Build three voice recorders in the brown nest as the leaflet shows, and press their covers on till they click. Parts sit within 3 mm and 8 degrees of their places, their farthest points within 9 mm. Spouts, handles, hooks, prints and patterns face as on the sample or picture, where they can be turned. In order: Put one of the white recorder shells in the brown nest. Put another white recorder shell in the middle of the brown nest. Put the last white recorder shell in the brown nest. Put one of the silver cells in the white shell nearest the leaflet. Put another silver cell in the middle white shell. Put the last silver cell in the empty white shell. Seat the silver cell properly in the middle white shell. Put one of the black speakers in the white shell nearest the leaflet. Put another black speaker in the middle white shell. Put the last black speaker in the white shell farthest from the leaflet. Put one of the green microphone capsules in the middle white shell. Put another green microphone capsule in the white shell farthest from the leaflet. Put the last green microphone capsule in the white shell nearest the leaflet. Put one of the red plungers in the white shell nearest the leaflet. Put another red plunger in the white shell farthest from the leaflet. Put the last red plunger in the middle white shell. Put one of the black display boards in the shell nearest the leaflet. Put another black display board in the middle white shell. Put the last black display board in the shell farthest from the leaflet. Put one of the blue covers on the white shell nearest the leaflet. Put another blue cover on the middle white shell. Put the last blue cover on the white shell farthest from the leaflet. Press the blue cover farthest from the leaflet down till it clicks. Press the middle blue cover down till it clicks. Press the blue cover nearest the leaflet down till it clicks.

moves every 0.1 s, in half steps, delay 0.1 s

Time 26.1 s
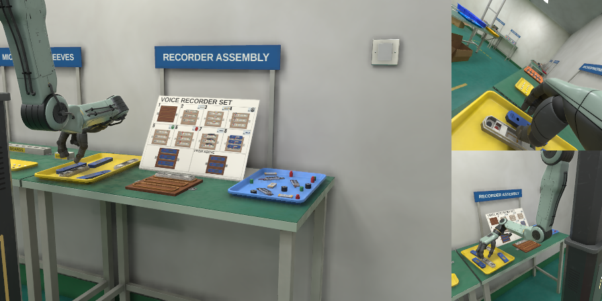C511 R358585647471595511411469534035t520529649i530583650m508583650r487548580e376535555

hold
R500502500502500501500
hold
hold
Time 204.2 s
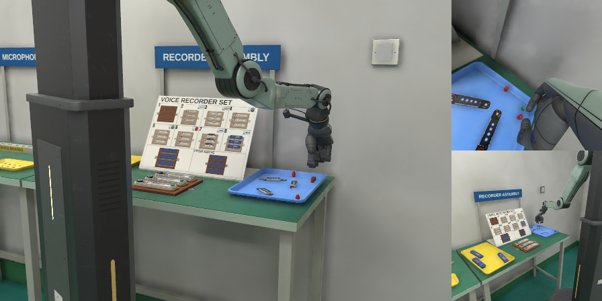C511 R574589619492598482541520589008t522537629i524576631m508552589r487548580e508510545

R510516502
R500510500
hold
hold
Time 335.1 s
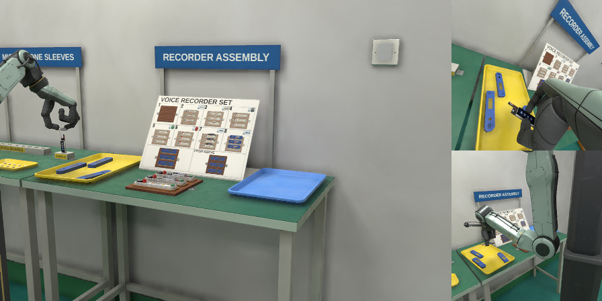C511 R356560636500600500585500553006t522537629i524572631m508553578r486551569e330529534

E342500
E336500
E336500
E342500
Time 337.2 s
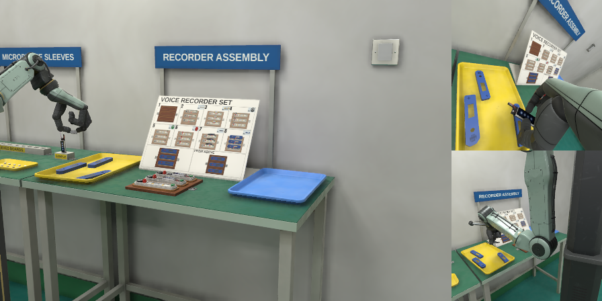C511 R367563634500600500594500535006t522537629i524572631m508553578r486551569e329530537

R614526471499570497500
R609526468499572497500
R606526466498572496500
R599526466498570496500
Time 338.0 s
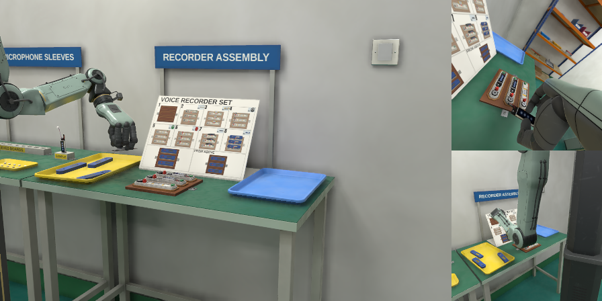C511 R415575618502600499571498430006t522537629i524572631m508553578r486551569e340529564

R575526457497570498500
R570526454497570498500
R564524452498570499500
R559524453498568499500
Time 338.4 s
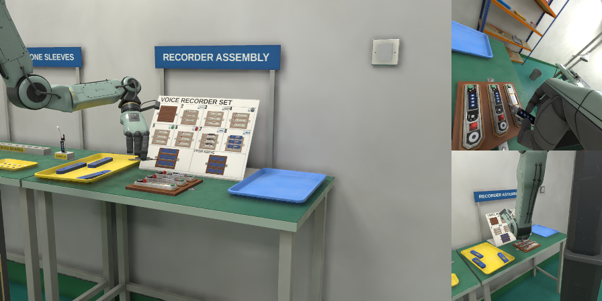C511 R431582608502600497524497403006t522537629i524572631m508553578r486551569e356523576

R550524454498562499500
R544522457498558499500
R535524463497550501500
R525532471499540502500
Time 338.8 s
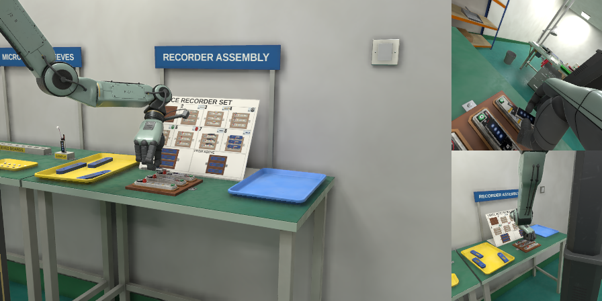C511 R442587598500600495477496403006t522537629i524572631m508553578r486551569e374514582

R517534475500530500500
R510528485500518500500
R503518495
R498508499
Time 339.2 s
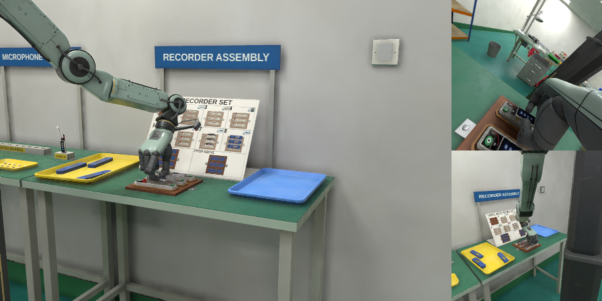C511 R445594594498600495458495409006t522537629i524572631m508553578r486551569e387505585

R498504499501500498500
hold
R500500500500500500500
hold
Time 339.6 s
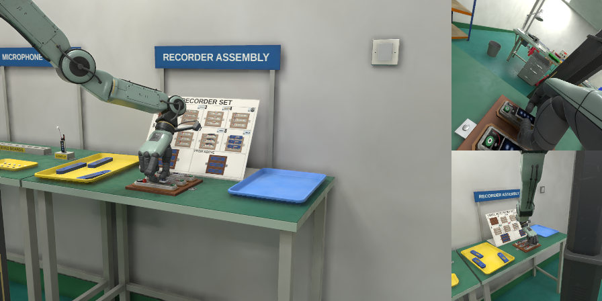C511 R445595593499600495458495409006t522537629i524572631m508553578r486551569e387505585

hold
hold
R498504499500508500500
R497506498497514501500
R498506499
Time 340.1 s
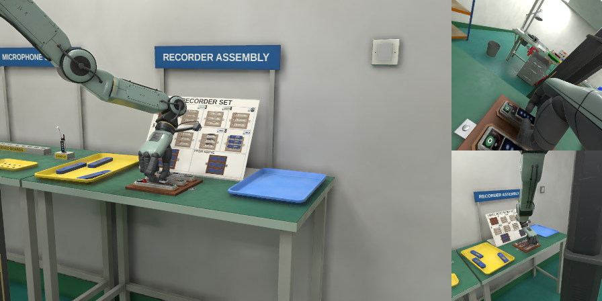C511 R445595593499600495456495410006t522537629i524572631m508553578r486551569e389504585

R500506500
R500504500
hold
hold
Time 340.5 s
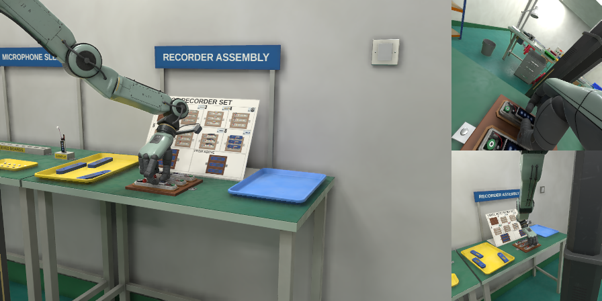C511 R445597593498600494453494412006t522537629i524572631m508553578r486551569e392501587

hold
hold
Rt500502499i500498499
R500502500500498500500t499500500i500499500
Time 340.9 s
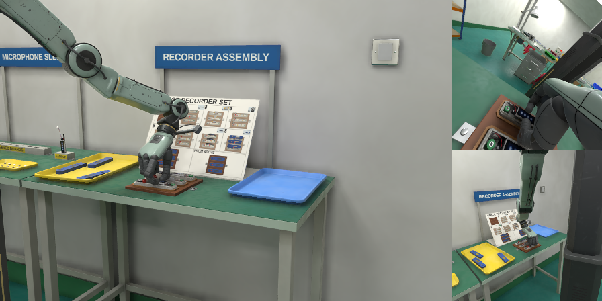C511 R445596593498600494453494412006t522537629i524572631m508553578r486551569e392501587

Rt500499500i500501500
R500502500
Rt500498500i500502500
Ri500502500
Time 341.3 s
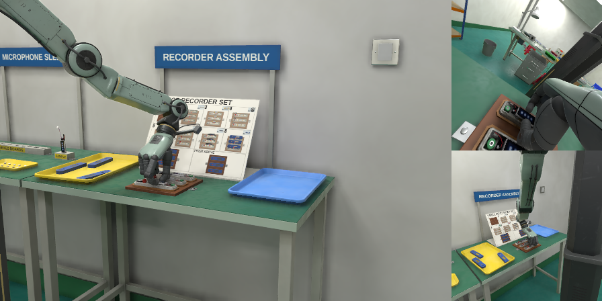C511 R445597593498600494454494412008t522536628i524572631m508553578r486551569e392500587

Rt500494500i499505500m500500501
Rt500494501i499506500m500499505r500498505
R500492500t501495500m500500507r501498507
R501484503t501495501i500502499m500500507r501498508
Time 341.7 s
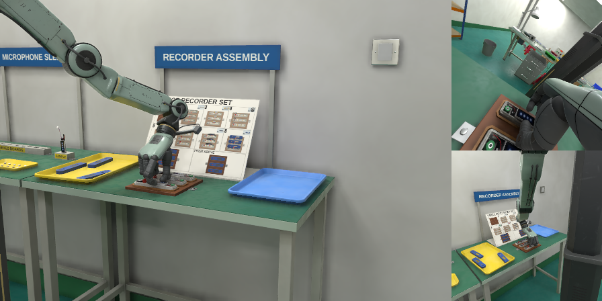C511 R445597593498600494454494412014t522533628i523578631m508553581r486550572e392501587

R501480503500494500500t501497500m500500506r500499506
R500480500502486501500t500502500
R498480499503474499500t500504500m499500503r500500502
R497480498504464498500t500504500
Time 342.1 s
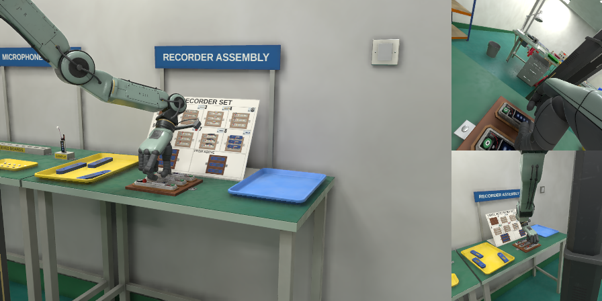C511 R445592594498600495461495408016t523530629i523579630m508552588r486548579e387506584

R497478498506458499500m500500501
R498478499506454499500
R498480499503456499500
R500486500503470499500
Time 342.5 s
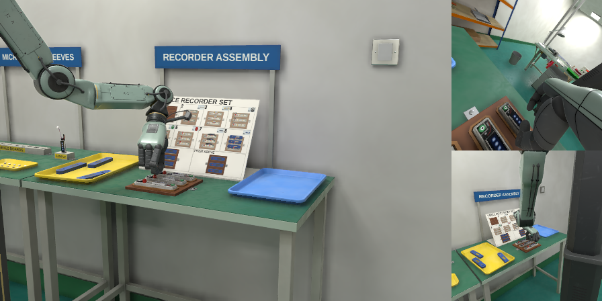C511 R445587593500600499492499400013t523533629i523579630m508552590r487548579e374516578

R500492500503486499500
R501498498500494500500
hold
hold
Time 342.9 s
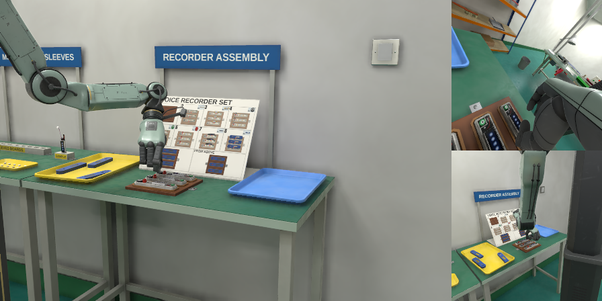C511 R445586593500600500503500400013t523533629i523579630m508552590r487548579e369519575

hold
Rt500500501i500501502
Rt500496506i499508510m499500509
Rt500480518i501524519m498512535
Rt501464519i503537517m499544555
Rt499464512i505536507m501569547
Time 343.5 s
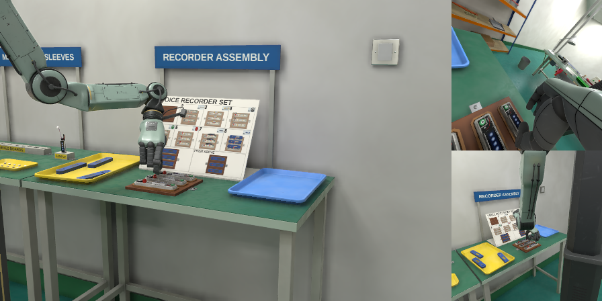C511 R445586593500600500503500400024t523528637i522590642m507553603r487548579e369519576

Rt498474502i507520500m502552525
Rt497488498i505507498m502530503
Rt498494499m501513500
hold
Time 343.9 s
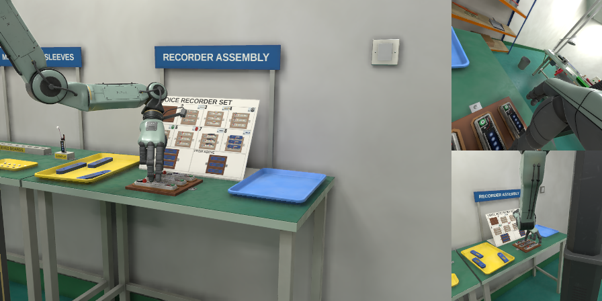C511 R445586593500600500503500400111t521490648i530623650m508617650r487548579e369519576

Rt499503500i501502499m500498500
R497494505t499509501i501499499m500491500
R491488513500496500500t499512501i500496499m500489500
R475488534500486500500t500510501i500495499m500490500
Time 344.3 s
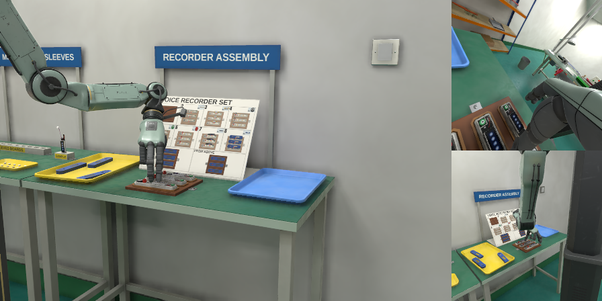C511 R445586593500600500503500400112t520489648i530619651m508622650r487548579e369519576

R455494559500478500500i500495498m500489500
R440498580500470500500t500504499i500494499m500489500
R430500595500464500500t500503498i500492499m500489500
R427500600500460500500t500506499i500491500m500489500
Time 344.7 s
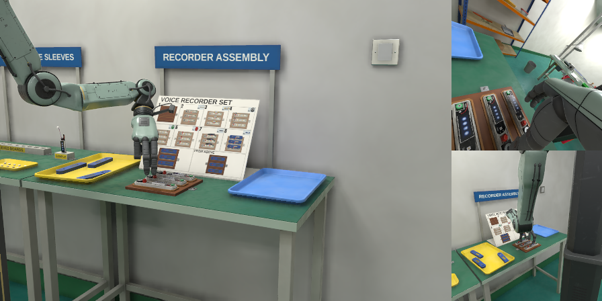C511 R436584606500600500519500402087t519502649i530611650m508606650r487548579e362521578

R427500603500460500500t500508500i500490500m500489500
R426502602502460501500t500510500i500489500m500489500
R426500602502462501500t500511500i500489500m500493500
R426500602502462501500t500510500i500489500m500495500
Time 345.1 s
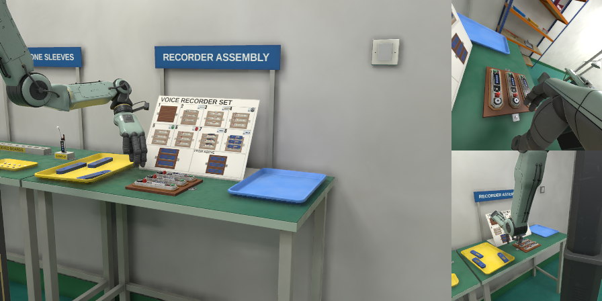C511 R419584628501600499548499412066t520510649i530598650m508592650r487548579e353522582

R426500605502460501500t500510500i500495500m500496500
R426500605502460501500t500510500i500495500
R427498603502460501500t500501500i500499500
R426500602502460501500t500499500
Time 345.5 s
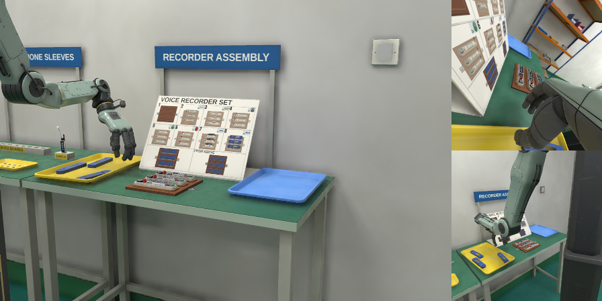C511 R405584648501600499569499428048t520521649i530589650m508587650r487548579e346520590

R426500605502460501500t500501500i500498500
R427500603502462501500i500499500m500499500
R430502600503462502500t500507499i500497500m500497499r500500498
R440516585503468502500t500502500i500499500m499500500r500500501
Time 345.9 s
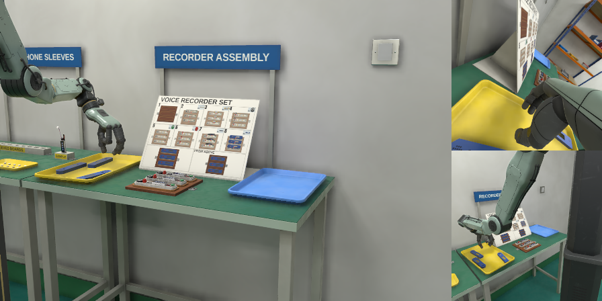C511 R388584671501600499588499452044t520523649i530587650m508586650r487548579e340516601

R456530564502476501500m500501500r500500501
R474530538502486501500t500499500
R492522516502494501500
R499512504t500501500
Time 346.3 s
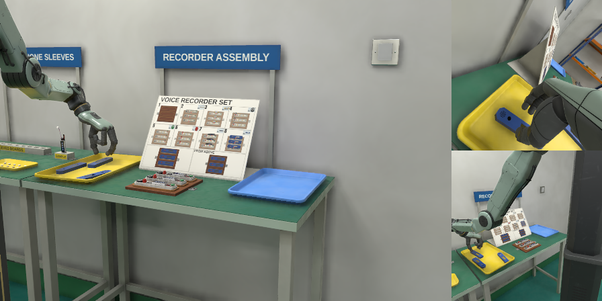C511 R376589688501600499596499473040t520526649i530585650m508585650r487548580e336510610

R502504501
hold
hold
hold
